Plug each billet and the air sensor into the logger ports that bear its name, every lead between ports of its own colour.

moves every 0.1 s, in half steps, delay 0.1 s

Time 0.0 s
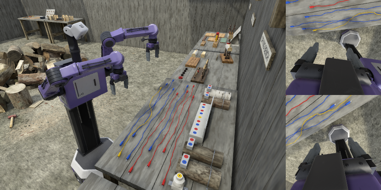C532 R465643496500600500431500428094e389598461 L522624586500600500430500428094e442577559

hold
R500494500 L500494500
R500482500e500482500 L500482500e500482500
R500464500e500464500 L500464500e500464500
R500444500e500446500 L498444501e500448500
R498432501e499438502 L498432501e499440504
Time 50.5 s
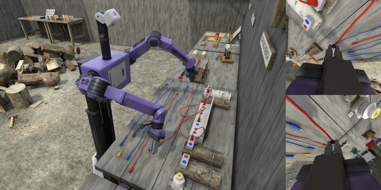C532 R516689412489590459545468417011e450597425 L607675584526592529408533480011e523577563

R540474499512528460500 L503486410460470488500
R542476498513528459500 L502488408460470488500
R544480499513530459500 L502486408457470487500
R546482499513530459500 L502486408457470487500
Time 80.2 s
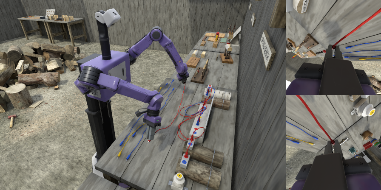C532 R515674424492593464553473420011e446585430 L597687604527587542411539477011e528575587

R587490556517522464500 L553480505466470480500
R587490556518522466500 L554482504464468481500
R589490556516522467500 L554484504464468483500
R589490556516522467500e530510513 L556486504466468482500
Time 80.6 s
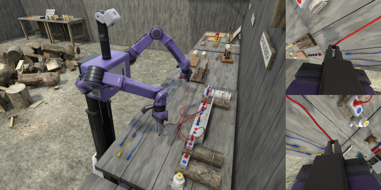C532 R527673432503596472539473412011e451585432 L605684604530590531420541457011e529575596

R589490556515522465500e530512513 L556488504466468482500
R589490556515522465500e528512514 L556490502466468482500
R589490556515522465500 L556488502466468480500
R589490556515522465500 L556488502466468480500
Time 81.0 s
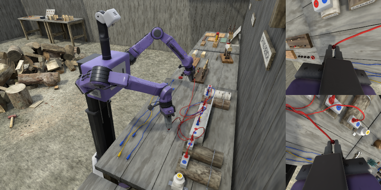C532 R542671441518596479523475406011e456587435 L614682605534592520434539436011e530578603

R589490556515522465500 L558490501466468480500
R589490556515522465500 L558492501466470480500
R591488555517522464500e536510525 L558492501466470482500
R589492556517522464500e538512529 L558492501466468482500
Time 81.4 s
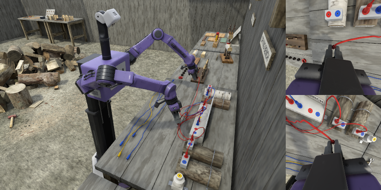C532 R558669452535592485505482402011e462588440 L624681605543590508452530417011e532582608

R589496556517522464500e541516532 L558494501466468482500
R589504556515522465500e544516540 L559496499466468480500
R589512556515522465500 L559498499466468480500
R587528555514520468500 L560500496466468480500
